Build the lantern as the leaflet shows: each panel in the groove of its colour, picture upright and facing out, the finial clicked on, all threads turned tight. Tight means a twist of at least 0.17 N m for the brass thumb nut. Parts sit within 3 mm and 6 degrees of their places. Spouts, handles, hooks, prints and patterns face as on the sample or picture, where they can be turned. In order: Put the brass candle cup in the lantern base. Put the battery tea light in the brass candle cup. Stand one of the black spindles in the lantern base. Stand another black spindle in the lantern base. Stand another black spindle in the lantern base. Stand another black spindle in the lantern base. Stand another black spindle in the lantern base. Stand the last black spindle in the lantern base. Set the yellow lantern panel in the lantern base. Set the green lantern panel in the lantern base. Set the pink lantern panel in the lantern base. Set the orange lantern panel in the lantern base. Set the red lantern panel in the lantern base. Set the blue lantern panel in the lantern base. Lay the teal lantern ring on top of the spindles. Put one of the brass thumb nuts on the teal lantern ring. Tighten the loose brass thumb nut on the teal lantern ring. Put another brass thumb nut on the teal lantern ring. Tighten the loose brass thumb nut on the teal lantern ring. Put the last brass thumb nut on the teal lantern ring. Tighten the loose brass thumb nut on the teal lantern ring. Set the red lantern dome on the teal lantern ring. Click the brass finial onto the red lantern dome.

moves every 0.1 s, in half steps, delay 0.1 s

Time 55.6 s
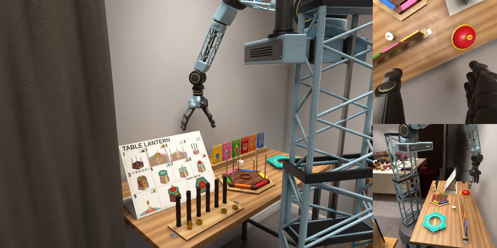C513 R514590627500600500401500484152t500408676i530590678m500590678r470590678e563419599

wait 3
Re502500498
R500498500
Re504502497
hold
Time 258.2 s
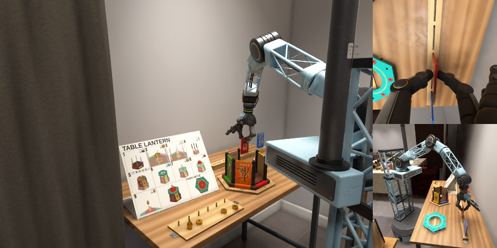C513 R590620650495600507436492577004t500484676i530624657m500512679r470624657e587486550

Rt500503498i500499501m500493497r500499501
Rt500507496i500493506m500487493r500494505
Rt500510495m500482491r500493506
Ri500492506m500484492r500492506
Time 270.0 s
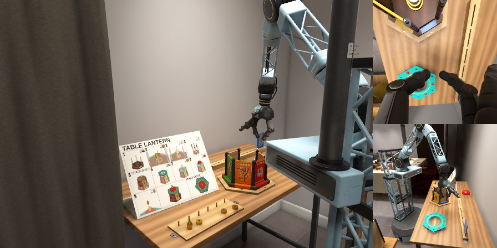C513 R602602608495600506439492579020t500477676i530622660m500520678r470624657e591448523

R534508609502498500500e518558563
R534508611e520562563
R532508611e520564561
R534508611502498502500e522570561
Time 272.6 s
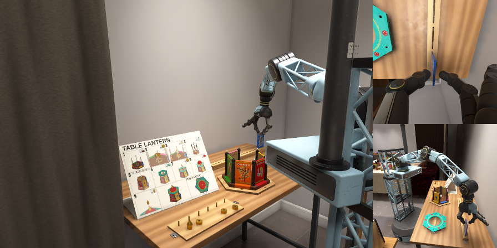C513 R622614677494600507436491577020t500477676i530622660m500520678r470624657e612508564

R500528500m500494500
R500518500t500505500m500494500
Rt500505500m500494500
R500498500t500505500m500494500
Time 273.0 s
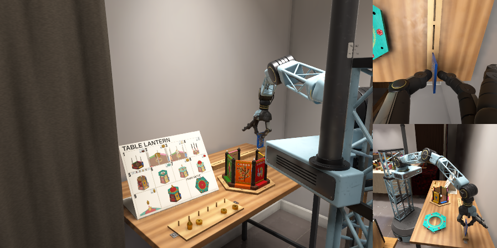C513 R622620677495600507436491577010t500482676i530621660m500515678r470624657e612511565

Rt500505500m500494500
Rt500505500m500495500
Rt500502499m500495498
Rt500506497i500501499m500489494r500495504
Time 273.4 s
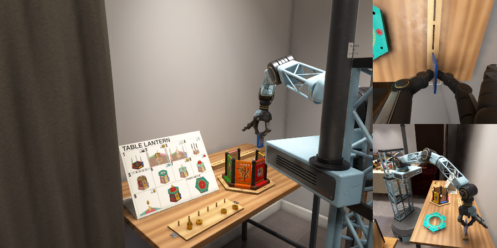C513 R622620677495600507436491577001t500486676i530621660m500511679r470624657e612511565

Rt500509495i500497503m500483491r500493506
Rt500510495i500493505r500493506
Rt500511496i500492506m500484493r500492506
Rt500510496i500492506r500492506
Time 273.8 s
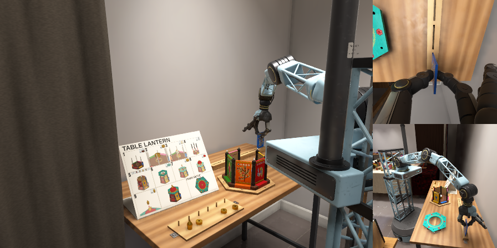C513 R622620677495600507436491577000t500486675i530615665m500509678r470618663e612511565

R500490500i500492505r500492506
R500474500i500493505r500492505e495488495
R500462500i500496502r500492505e495482495
R498460498500498500500i500496502r500492505e495478493
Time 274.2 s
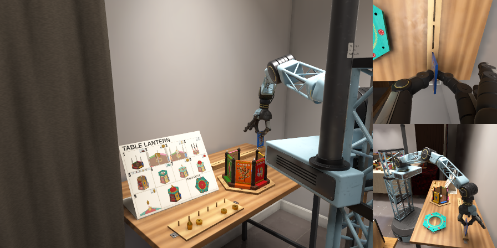C513 R622617677495600507436491577000t500487676i530607671m500509678r470608670e612510564

R497462492500490500500i500499500r500492505e497470494
R491464479498478500500i500496502
R481462459498466498500i500495503r500497501
R470464436499456496500
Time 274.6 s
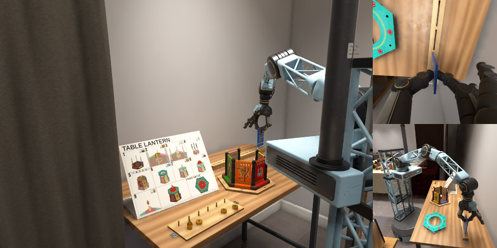C513 R621609675494600506429491570000t500487676i530604672m500509678r470600675e611504563

R460464416499448496500
R454464403499442496500r500497501
R452466399498440498500r500496502
R451468395498438498500
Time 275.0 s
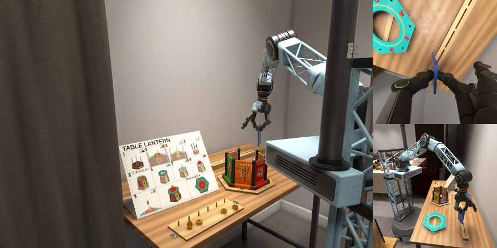C513 R613603658495600505408493539000t500487676i530599675m500509678r470598675e605484554

R451470395496440498500e482412439
R451470395496440498500
R451470397496440498500
R453470395496440498500
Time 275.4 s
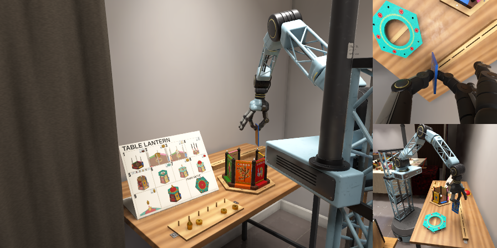C513 R603597637495600502400495498000t500487676i530599675m500509678r470595676e602465541

R453470395496440499500
R449470397496440499500
R451470397496440499500
R451470395496440499500e500444437
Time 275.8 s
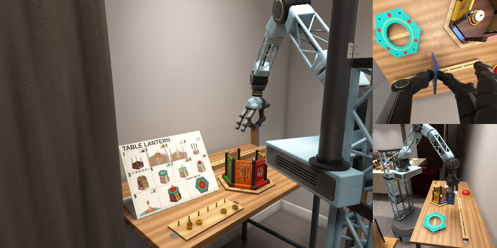C513 R594591616496600499409496458000t500487676i530599675m500509678r470595676e603450529

R451472395496440501500e502448438
R449472397496440501500
R452478401496442501500
R457484410496444503500
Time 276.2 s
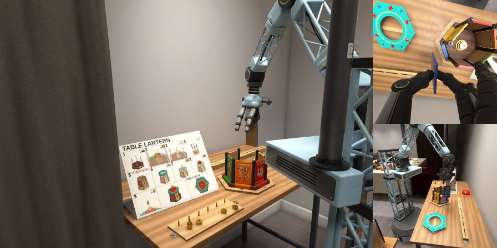C513 R584585595497600496435495425000t500487676i530599675m500509678r470595676e604439516

R467496427496450503500
R476508451496460501500
R487520472498472502500
R493530489498486502500
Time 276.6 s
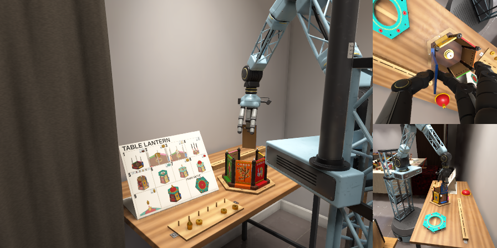C513 R578585581497600493462493408000t500487676i530599675m500509678r470595676e606434508

R500544498
R500566502
R500584500e481538550
R500590500500500500500
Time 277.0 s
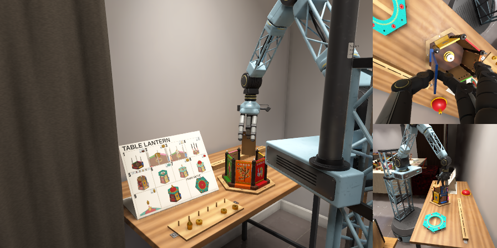C513 R578596581497600492466491406000t500487676i530599675m500509678r470595676e605437514

R500580500
R500562500
R500538500
R500516498
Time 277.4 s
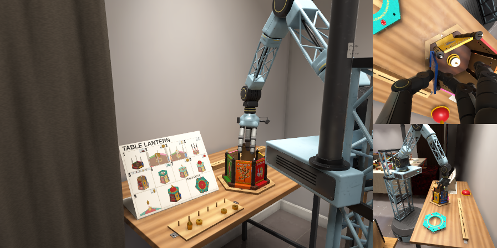C513 R578610581497600492466491406000t500487676i530599675m500509678r470595676e602446523

hold
hold
hold
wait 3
R497504496
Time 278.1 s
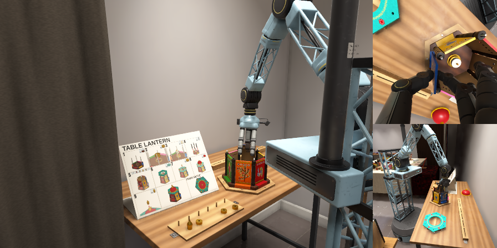C513 R578612581497600492466492406000t500487676i530599675m500509678r470595676e602447525

R495510489498500502500
R494514487496500501500
R497512492
R497508496
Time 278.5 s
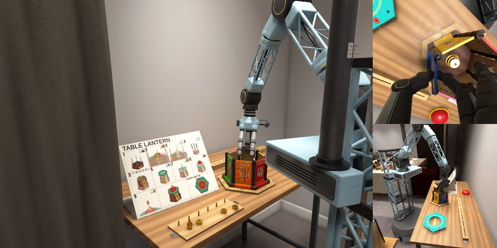C513 R577614579496599491466490407000t500487676i530599675m500509678r470595676e602448526

hold
R500500498
hold
hold
hold
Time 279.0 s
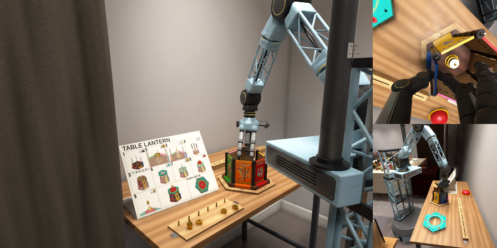C513 R577614578496599490466490407000t500487676i530599675m500509678r470595676e602448526

hold
R500500500
R500502500
R500506500
R500508500
R500508500
R500506500
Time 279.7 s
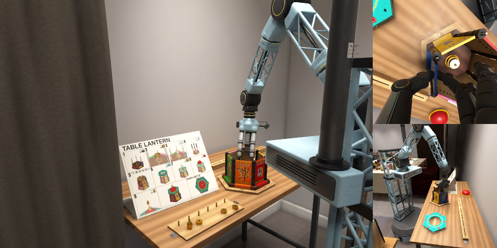C513 R577615578496599490466490407000t500487676i530599675m500509678r470595676e601449527

hold
hold
hold
R500502500500504500500t500508497m500488495r500499500
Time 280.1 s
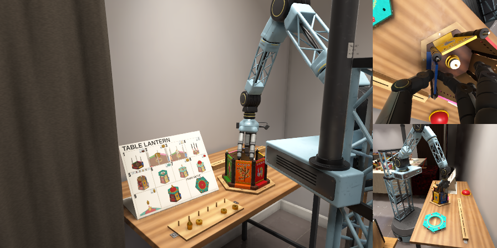C513 R577616578496599490466490407000t500487676i530599675m500509678r470595676e601449527

R500506500500510500500t500506498m500491496
R500508500500510500500t500505498i500501499m500493497r500500499
R502508500500508500500t500504499i500502498m500494498r500504498
R502508500t500503499i500504497m500495498r500508496
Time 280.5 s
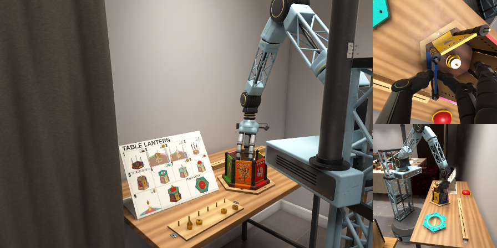C513 R577617578496599491461490409000t500486676i530599675m500510678r470594676e601450528

R500506500500502500500i500506496r500511495
R498504500t500503499i500508496m500496499r500511494
R500502498t500502499i500508495r500510495
Ri500507495r500508495
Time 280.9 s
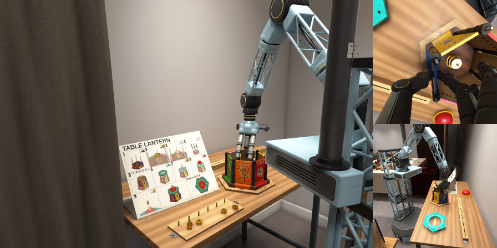C513 R577618578496599491460490409001t500486676i530607670m500511679r470606670e601450528

R500502500i500506496r500506496
Ri500506496m500496498r500504497
R500502500r500504497
Ri500503498
Rt500501500i500501500m500498500r500501500
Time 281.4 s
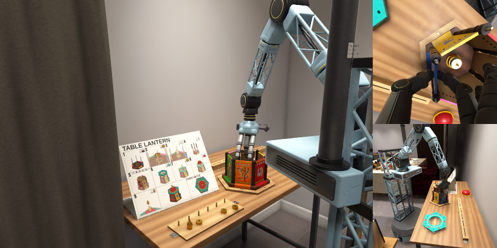C513 R577619578496599491460490409001t500486676i530615665m500511678r470614665e601451529

Rt500499500i500499501m500500501r500498501
hold
Rt500499500i500499501m500501500
Rt500499500i500499500m500501499
Rt500498500m500502499
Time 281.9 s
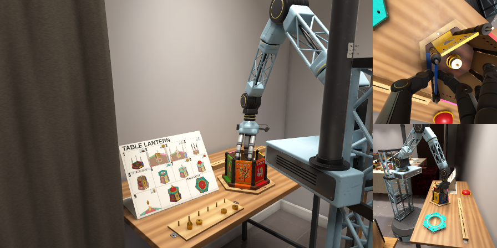C513 R577619578496599491460490409004t500485676i530615665m500512680r470613666e601451529

Rt500495500i500500499m500505499r500501500
Rt500492500i500506495m500509500r500506496
Rt500492500i500509494m500508500r500508494
Rt500495500i500508494r500508493
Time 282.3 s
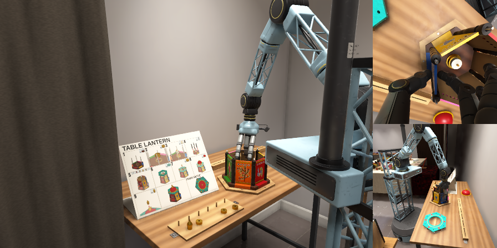C513 R577619578496599491460490409015t500480676i530616664m500518679r470616664e601451529

Ri500506495r500507495
hold
Rr500503498
hold
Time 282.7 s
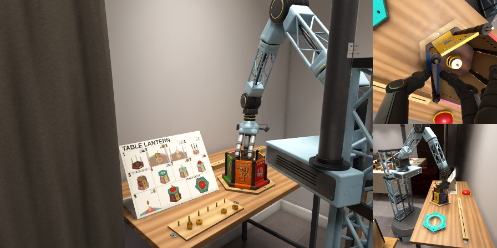C513 R577619578495599491460490409022t500476676i530623658m500521679r470624658e601451529

Ri500501499
hold
hold
R500482500
R500464500e501478476
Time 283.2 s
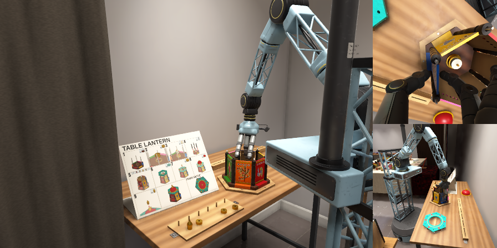C513 R577619578496599491460490409022t500476676i530624657m500521679r470625657e601451529

R500452500500502500500e502472468
R500454500500504500500t500499500m500501500e502474470
R502456502500512498500t500496500m500504500
R507458505500524498500t500492500m500508500
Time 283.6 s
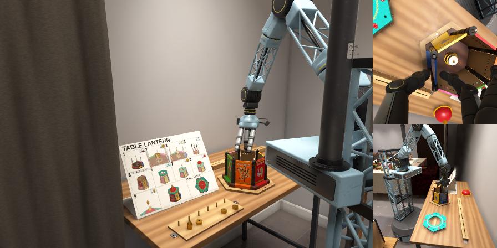C513 R577610578495599491458490410022t500476676i530624657m500522679r470625657e601446523

R520460517501540496500t500489500m500510500
R534466531499554494500t500488500m500512500
R550480547499564494500t500488500m500512500
R563498557501568494500
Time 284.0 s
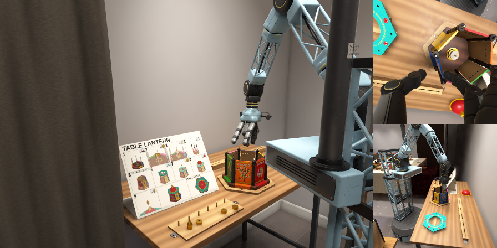C513 R581602583496600492433492427044t500465676i530625657m500533679r470625657e601442519

R576516568501570494500e492528533
R583528573501570494500
R585536577501570494500
R587538580503570494500
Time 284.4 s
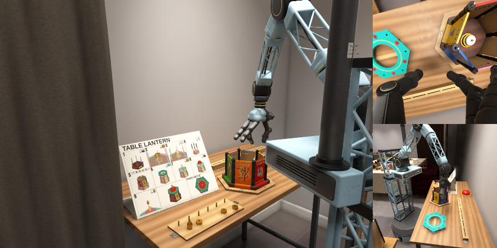C513 R596606596497600494406495467057t500459676i530625657m500540679r470625657e600447524

R589538580503568494500
R589538578503568494500e499558552
R585538575503568494500
R583540575505570495500
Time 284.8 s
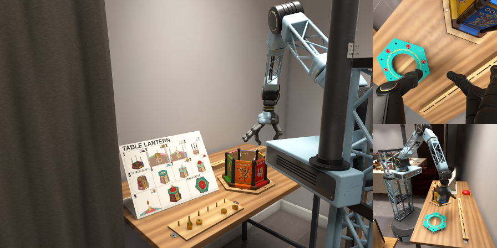C513 R614613612498600496401499515058t500459676i530625657m500540679r470625657e601458536

R578546568504570497500
R571554562504568497500
R552558547504560497500
R532558530504550497500e489560535
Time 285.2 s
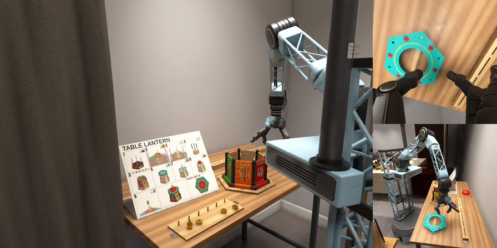C513 R629623626499600498420500559058t500459676i530625657m500540679r470625657e602472546

R516548514504538499500e487544523
R505536505502524500500
R500520500502512500500
hold
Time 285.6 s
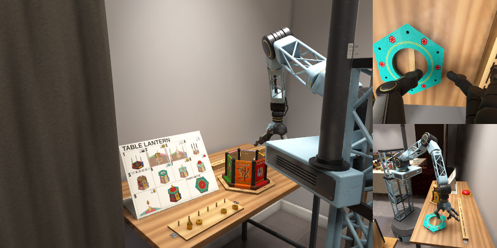C513 R632632629500600500436500577058t500459676i530625657m500540679r470625657e600482552

hold
hold
hold
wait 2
R500514500500498500500
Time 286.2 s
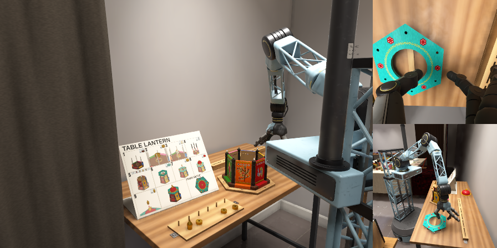C513 R632632629500600500437500577058t500459676i530625657m500540679r470625657e600482552

R500530500
R500542500
R500540502t500502500m500497500
R502536502t500506500m500494500
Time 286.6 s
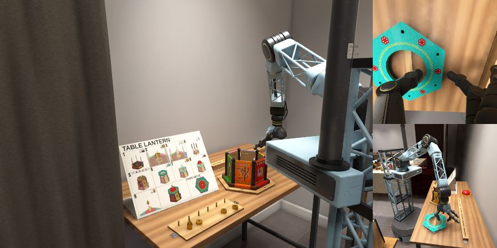C513 R632638629500600500436500577058t500459676i530625657m500540679r470625657e601485554

R500532500500498500500t500509500m500490500
R500520500t500511500m500489500
Rt500504499i500499501m500493498
Rt500510497i500496504m500484495r500497503
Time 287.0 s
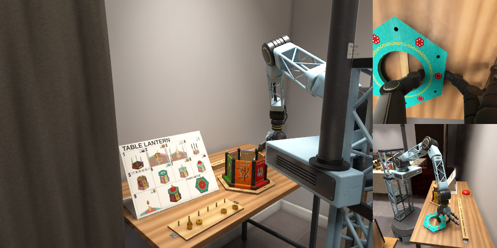C513 R632643629500600500435500576042t500466676i530625657m500531679r470625657e602490556

Rt500518494i500493506m500471489r500494506
Rt500524491i500493506m500464485r500491508
Rt500523492i500492506m500465486r500491507
Rt500524492i500492506m500464485r500491507
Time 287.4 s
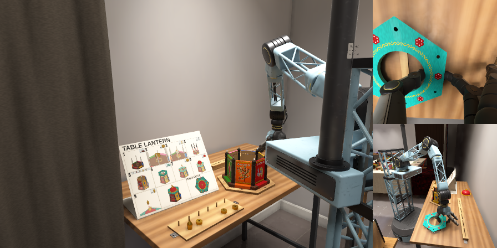C513 R632643629500600500435500576038t500467675i530618662m500529678r470618663e602490556

Ri500492506r500493505
Ri500492505r500493505
Ri500492505r500496503
Ri500492505r500497502
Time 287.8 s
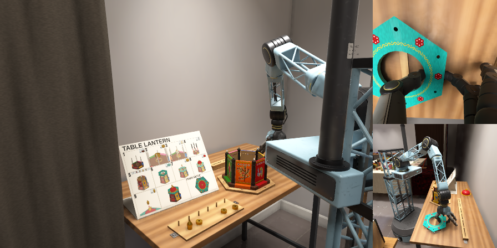C513 R632643629500600500435500576038t500468675i530609669m500529678r470609670e602490556

R500494500i500492505
R500482500i500492504r500499500
R500466500
R500454500
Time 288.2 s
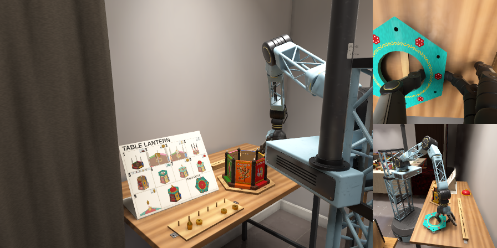C513 R632642629500600500435500576038t500468675i530599675m500529678r470604673e602489556

R500438500i500497501e484464480
R500418498e483452472
R496396498
R493386491
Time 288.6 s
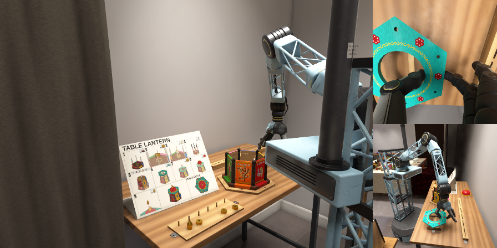C513 R632628629500600501435499576038t500468675i530595676m500529678r470601674e600481551

R480388481
R462398467
R440420448e456432436
R426444434
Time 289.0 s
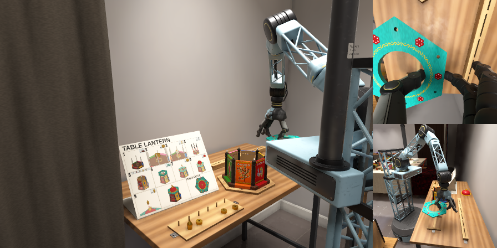C513 R627607624500600501435499576038t500468675i530595676m500529678r470601674e598466541

R417468427
R413484424
R411492422
R409496420500500500500e453466442
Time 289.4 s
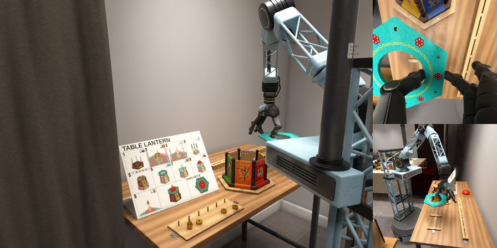C513 R610601610500600501435499576038t500468675i530595676m500529678r470601674e589454528

R409496420e453468440
R411496420e457470440
R411494422e461472441
R413496422e463474441
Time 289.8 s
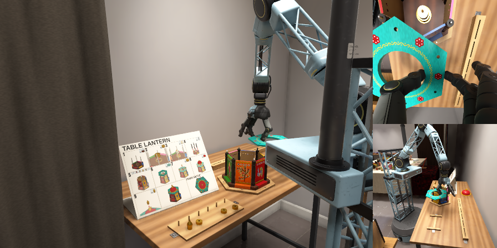C513 R592600594500600502435498576038t500468675i530595676m500529678r470601674e580447516

R411496420e463476441
R411498420e465480441
R415498425500500502500e467482443
R420502429
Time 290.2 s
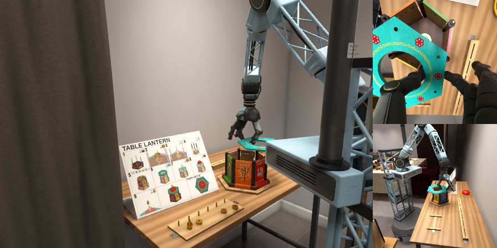C513 R575599578500600502435498576038t500468675i530595676m500529678r470601674e573442503

R437508443
R456518462
R478518481
hold
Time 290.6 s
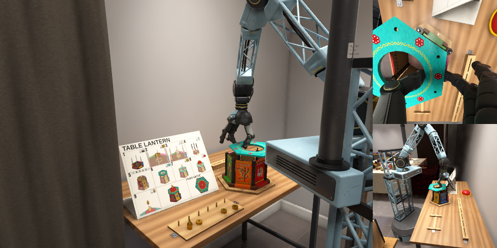C513 R563602568499600502436498576038t500468675i530595676m500529678r470601674e568440496

R500500498498500500500
hold
hold
hold
